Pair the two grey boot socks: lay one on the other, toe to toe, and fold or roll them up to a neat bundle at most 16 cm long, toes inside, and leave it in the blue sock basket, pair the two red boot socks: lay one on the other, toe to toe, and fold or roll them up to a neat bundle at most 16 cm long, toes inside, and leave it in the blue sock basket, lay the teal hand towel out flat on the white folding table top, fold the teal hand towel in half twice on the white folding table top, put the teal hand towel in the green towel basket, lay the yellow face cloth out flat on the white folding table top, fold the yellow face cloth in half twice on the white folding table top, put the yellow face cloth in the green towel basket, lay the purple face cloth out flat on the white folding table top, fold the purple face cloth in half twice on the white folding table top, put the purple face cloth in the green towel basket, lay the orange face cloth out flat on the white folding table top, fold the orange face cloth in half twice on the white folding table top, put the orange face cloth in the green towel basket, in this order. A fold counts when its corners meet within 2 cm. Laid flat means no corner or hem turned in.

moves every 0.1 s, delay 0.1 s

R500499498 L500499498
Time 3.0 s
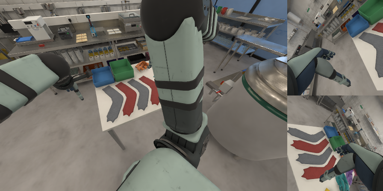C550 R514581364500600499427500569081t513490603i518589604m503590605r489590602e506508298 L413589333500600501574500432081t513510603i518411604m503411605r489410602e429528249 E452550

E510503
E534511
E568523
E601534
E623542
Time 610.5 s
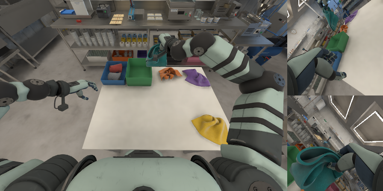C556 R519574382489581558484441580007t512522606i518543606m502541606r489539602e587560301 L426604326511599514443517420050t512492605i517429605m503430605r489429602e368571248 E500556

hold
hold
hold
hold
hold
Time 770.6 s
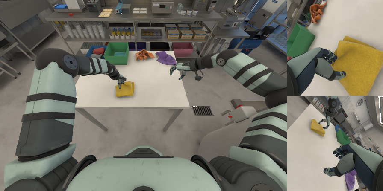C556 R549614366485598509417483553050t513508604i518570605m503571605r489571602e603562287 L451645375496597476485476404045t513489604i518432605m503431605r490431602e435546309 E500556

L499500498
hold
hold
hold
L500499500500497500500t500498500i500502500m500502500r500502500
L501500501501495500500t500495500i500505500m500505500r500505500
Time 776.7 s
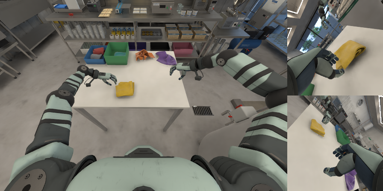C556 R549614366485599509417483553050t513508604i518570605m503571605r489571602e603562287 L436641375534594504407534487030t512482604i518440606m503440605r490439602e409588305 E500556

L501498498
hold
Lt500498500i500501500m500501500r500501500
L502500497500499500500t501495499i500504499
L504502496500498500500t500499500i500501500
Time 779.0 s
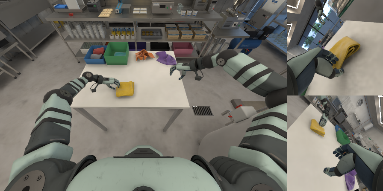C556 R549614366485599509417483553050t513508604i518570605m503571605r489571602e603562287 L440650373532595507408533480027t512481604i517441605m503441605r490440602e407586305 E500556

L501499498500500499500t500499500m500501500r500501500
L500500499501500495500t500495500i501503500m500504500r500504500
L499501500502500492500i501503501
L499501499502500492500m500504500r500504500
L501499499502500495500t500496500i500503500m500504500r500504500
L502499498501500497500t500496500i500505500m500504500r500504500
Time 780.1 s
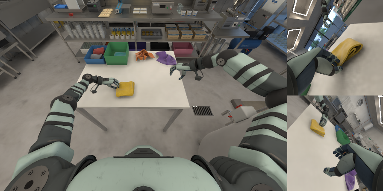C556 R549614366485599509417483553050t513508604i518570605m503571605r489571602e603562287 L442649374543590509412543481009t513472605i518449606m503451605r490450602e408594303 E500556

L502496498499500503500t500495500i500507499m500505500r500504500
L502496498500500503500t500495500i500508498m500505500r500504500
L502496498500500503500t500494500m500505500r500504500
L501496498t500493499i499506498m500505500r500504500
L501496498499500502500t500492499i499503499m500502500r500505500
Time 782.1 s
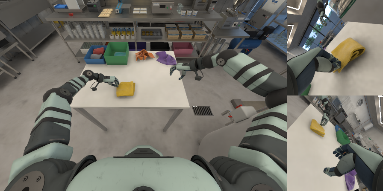C556 R549614366485599509417483553050t513508604i518570605m503571605r489571602e603562287 L442646374534594507408534480000t512463604i518457606m503458605r490458602e408585305 E500556

Lt501498499
Li500502499
hold
hold
Lt501497499
hold
Li500499500
Lt500497499
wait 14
Lt500498499
Li501498501
hold
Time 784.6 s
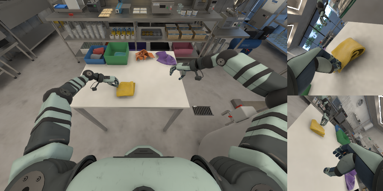C556 R549614366485599509417483553050t513508604i518570605m503571605r489571602e603562287 L442646374534594507408534480000t511465604i518459605m503459605r490458602e408585305 E500556

Lt500497499i501499500
Lt500497499
hold
hold
L501498498
L502495498500499501500t500501500i500496501m500497501r499497501
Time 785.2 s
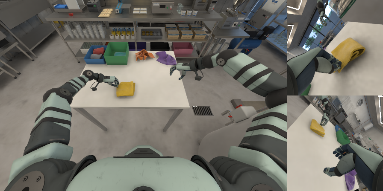C556 R549614366485599509417483553050t513508604i518570605m503571605r489571602e603562287 L442646374534594507408534480000t512465604i519459605m503459605r490458602e408585305 E500556

L502492499500497502500t499512501i501486502m500488501r500491501
L502486500499494504500t500523501i502476502m500479502r500477501
L503481502499491505500t500524500i501475501m500479500r500480500
L505481504498489506500i499482499m500487499r500487499
L506485506496487507500t501508499i498491498m500491499r500492499
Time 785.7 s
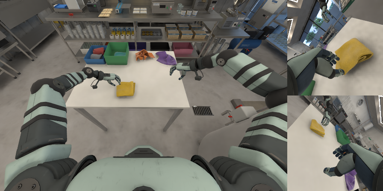C556 R549614366485599509417483553050t513508604i518570605m503571605r489571602e603562287 L444640375527596509409529470036t511486605i520437607m503439606r489437603e408572306 E500556

L508489508496485508500e519469505
L510491511496484508500t501500500e524473505
L512492512495484508500
L513493512495484508500i499500499
L514496510496484508500
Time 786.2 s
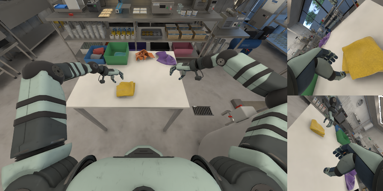C556 R549614366485599509417483553050t513508604i518570605m503571605r489571602e603562287 L448636381512599506418513444046t512490604i518431606m503432606r489432602e418555308 E500556

L515497509496484508500
L517498508494484508500
L519500507493484507500
L520503506493484506500
L519505506493484505500
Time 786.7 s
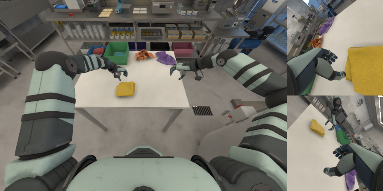C556 R549614366485599509417483553050t513508604i518570605m503571605r489571602e603562287 L457635386498600497437496422046t512490604i517432605m503432606r489432602e432548309 E500556

L515507503493485505500
L510509501494486505500
L506513499494489504500
L503516497495492503500
L500514497497495502500
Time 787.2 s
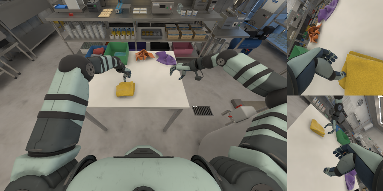C556 R548614366485598509417483553050t513508604i518570605m503571605r489571602e602562287 L463641387492598483459481411046t512490604i517432605m503432606r489432602e444552311 E500556

L499509497499497501500
L499504498
hold
hold
hold
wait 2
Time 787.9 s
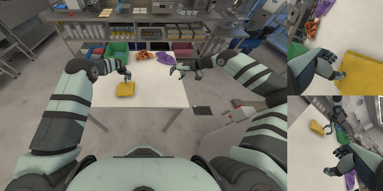C556 R549614366485598509417483553050t513508604i518570605m503571605r489571602e603562287 L463644386491598481463479410046t512490604i517432605m503432606r489432602e446555312 E500556

L497499499
hold
L498499499
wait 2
L501500499499501500500
L502500500499503500500
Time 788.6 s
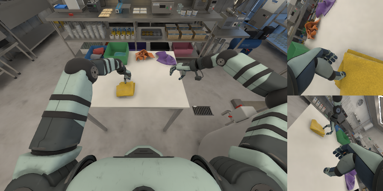C556 R549614366485598509417483553050t513508604i518570605m503571605r489571602e603562287 L463644387491598481463479410046t512490604i517432605m503432606r489432602e445556312 E500556

L504500500499506500500
L505500500500507500500
L506501499499509500500
L505500499499511500500
L504500498498511500500
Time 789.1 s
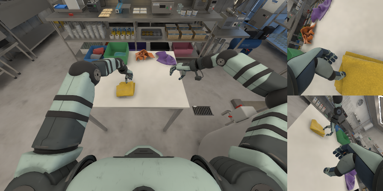C556 R548614366485598509417483553050t513508604i518570605m503571605r489571602e603562287 L465645387489597480452477416046t512490604i517432605m503432606r489432602e446559313 E500556

L502500497498510500500
L500500494499507501500
L497500491499504501500
L497499488499503500500
L496499488500502500500
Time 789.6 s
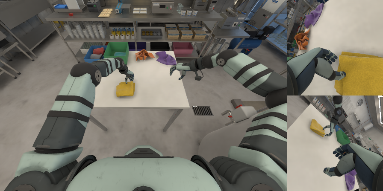C556 R548614366485598509417483553050t513508604i518570605m503571605r489571602e603562287 L466645385485597479441474424046t512490604i517432605m503432606r489432602e446561313 E500556

L495499488
L495499488
L495499488499501500500
L495498489
L495497490499499501500
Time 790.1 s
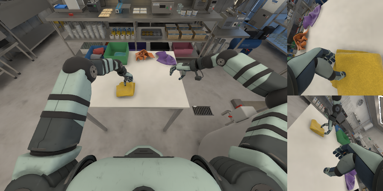C556 R549614366485598509417483553050t513508604i518570605m503571605r489571602e603562287 L464645379484597479439474425046t512490604i517431605m503432606r489432602e445554312 E500556

L495496490500497501500
L496495490499497501500
L497494492499497500500
L498493495500497500500
L498493497500497500500
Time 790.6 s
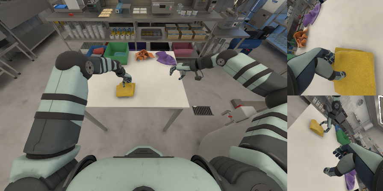C556 R548614366485598509417483553050t513508604i518570605m503571605r489571602e603562287 L462643375484596477443472423046t512490604i517431605m503432606r489432602e445549310 E500556

L499494498
L499495498500499500500
hold
hold
hold
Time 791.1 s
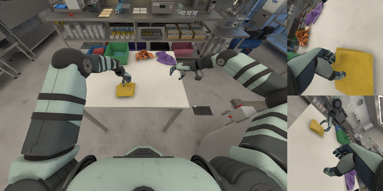C556 R549614366485598509417483553050t513508604i518570605m503571605r489571602e603562287 L462641375484596477445472421046t512490604i517431605m503432606r489432602e445546309 E500556

L500501498505498497500t500496500i500504500m500504499r500504500
L500503498510496493500t500495500i500505500m500506499r500505500
L499503498513495491500t500495500i500505500m500505500r500505500
L499502498513495492500t500495500i500505500m500504500r500505500
L500502498512495493500t500496500i500504500m500504500r500505500
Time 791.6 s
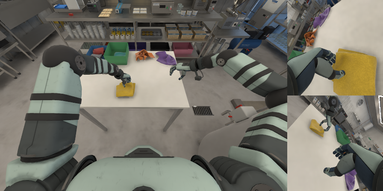C556 R548614366485598509417483553050t513508604i518570605m503571605r489571602e603562287 L463642375495599490448489415036t512485604i517436605m503437605r489437602e442544308 E500556

L501501500511495494500t500496500i500504500m500505500r500505500
L502501500510496495500t500496500i500504500m500505500r500505500
L501501500509496495500t500496500i500504500m500505500r500505500
L500501500506496496500t500496500i500504500m500505500r500506500
L500500501504497498500t500495500i500504500m500505500r500506500
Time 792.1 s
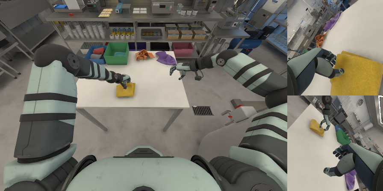C556 R549614366485598509417483553050t513508604i518570605m503571605r489571602e603562287 L464643376505600508455510411024t512480605i517443605m503444605r489444602e438543307 E500556

L501499502502498499500t500495500i500504500m500505500r500506500
L502500501502498499500t500495500i500504500m500505500r500506500
L501500501t500495500i500504500m500505500r500506500
L500499500500499500500t500495500i500504500m500505500r500506500
L500499500499500501500t500495500i500504500m500505500r500506500
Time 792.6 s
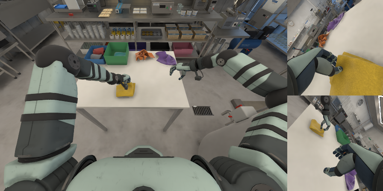C556 R549614366485598509417483553050t513508604i518570605m503571605r489571602e603562287 L465643377506599512459513410010t513473605i517448605m503452605r489453603e438544308 E500556

L500499500t500495500i500504500m500505500r500506500
L500499500499500500500t500495500i500504500m500505500r500506499
L499499500499500500500t500495500i500504500m500505500
L499499500499500501500t500493500i500505500m500506500
L500499500499500501500t500492499i500506500
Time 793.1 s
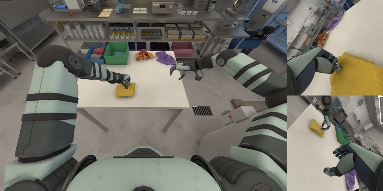C556 R549614366485598509417483553050t513508604i518570605m503571605r489571602e603562287 L465643378505599510458511410002t512469606i517453606m503457607r489461602e439544308 E500556

L500499500499500500500t500496498i500507499
Li500508498
Lt501488497i500505498m501505497
Lt502481494i499507497m501507496
Lt502474492i499509496m502508496
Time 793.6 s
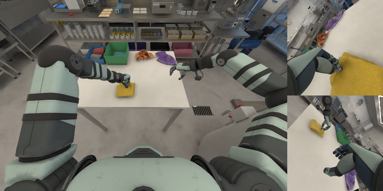C556 R549614366485598509417483553050t513508604i518570605m503571605r489571602e603562287 L465643378505599509458510410000t512471606i518458606m502459607r489462602e439544308 E500556

Lt503474491i499510496m502509495
hold
Lt503474491
hold
L499497498
L500493497501499500500i499511496
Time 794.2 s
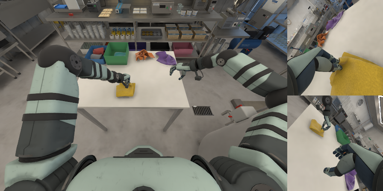C556 R549614366485598509417483553050t513508604i518570605m503571605r489571602e603562287 L465643378505599509458510410000t512469606i517457605m502458608r489462602e439544308 E500556

L501487496502499499500
L502481494503499499500
L502475493504498499500
L503471493504498498500
L504470494504498498500
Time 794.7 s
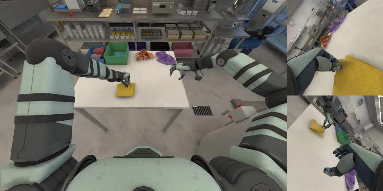C556 R549614366485599509417483553050t513508604i518570605m503571605r489571602e603562287 L466635376505599513461514409000t512468606i517457606m502457608r489462602e439537304 E500556

L504470496504497499500
L506470497504497499500
L508469498504497498500
L509469499504498499500
L510470500503498499500
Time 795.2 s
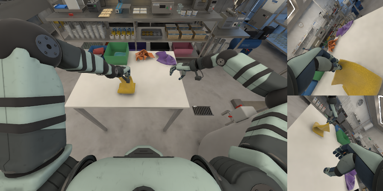C556 R549614366485598509417483553050t513508604i518570605m503571605r489571602e603562288 L469619375508598521466522409000t512468606i517457606m502457608r489462602e440526297 E500556

L511471501503497499500
L511471503504497498500
L511472504504498499500
L510472505503498499500
L510473507503498499500
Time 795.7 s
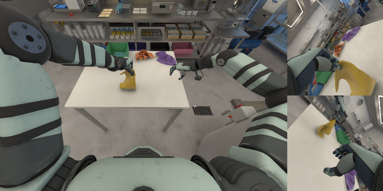C556 R548614366485598509417483553050t513508604i518570605m503571605r489571602e602562288 L476604377509596527470529409000t512468606i517457606m502457608r489462602e444519290 E500556

L511473509504497499500
L511474511504497499500
L512473512503498499500
L511476512503498499500
L510479512503498499500
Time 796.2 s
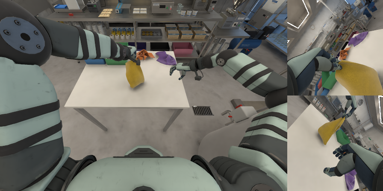C556 R548614366485598509417483553050t513508604i518570605m503571605r489571602e602562288 L482590382509594533474534410000t512468606i517457606m502457608r489462602e449517287 E500556

L507485509502499499500
L504490505
L501494502501500500500
L500497500
hold
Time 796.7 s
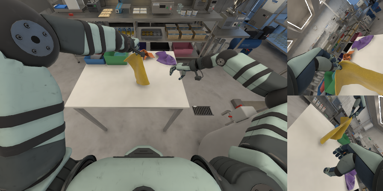C556 R548614366485598509417483553050t513508604i518570605m503571605r489571602e602562288 L486583387509593536476537410000t512468606i517457606m502457608r489462602e451517287 E500556

hold
hold
hold
hold
hold
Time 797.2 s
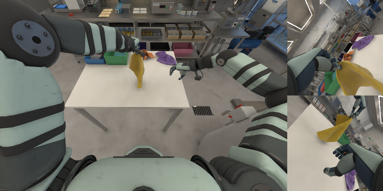C556 R548614366485598509417483553050t513508604i518570605m503571605r489571602e602562288 L486583387509593536476538410000t512468606i517457606m502457608r489462602e451517287 E500556

hold
hold
hold
hold
hold
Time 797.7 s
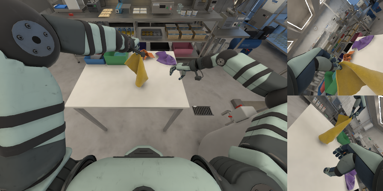C556 R548614366485598509417483553050t513508604i518570605m503571605r489571602e602562288 L486583387509593536476538410000t512468606i517457606m502457608r489462602e452517287 E500556

hold
hold
hold
hold
hold
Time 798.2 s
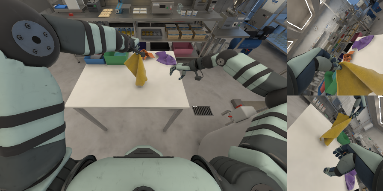C556 R548614366485598509417483553050t513508604i518570605m503571605r489571602e602562288 L486583387509593536476538410000t512468606i517457606m502457608r489462602e451517287 E500556

hold
hold
hold
hold
hold
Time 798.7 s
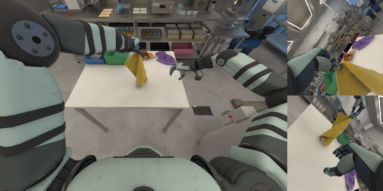C556 R548614366485598509417483553050t513508604i518570605m503571605r489571602e602562288 L486583387509593536476538410000t512468606i517457606m502457608r489462602e451517287 E500556

hold
hold
hold
hold
hold
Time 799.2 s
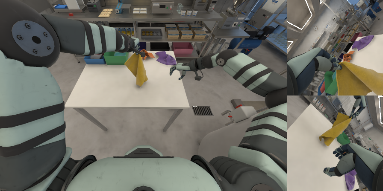C556 R548614366485598509417483553050t513508604i518570605m503571605r489571602e602562288 L486583387509593536476538410000t512468606i517457606m502457608r489462602e451517287 E500556

hold
hold
hold
hold
hold
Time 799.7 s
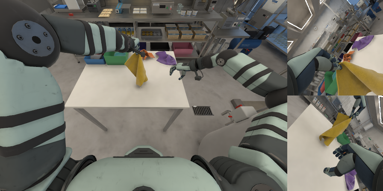C556 R548614366485598509417483553050t513508604i518570605m503571605r489571602e602562288 L486583387509593536476538410000t512468606i517457606m502457608r489462602e451517287 E500556

hold
hold
hold
hold
hold
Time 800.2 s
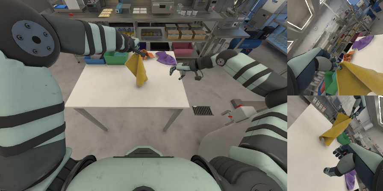C556 R548614366485598509417483553050t513508604i518570605m503571605r489571602e602562288 L486583387509593536476538410000t512468606i517457606m502457608r489462602e451517287 E500556

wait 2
L499499498500501500500
L499499497500503500500
L498499496500506500500
L498498495500509500500
L498498494499511500500
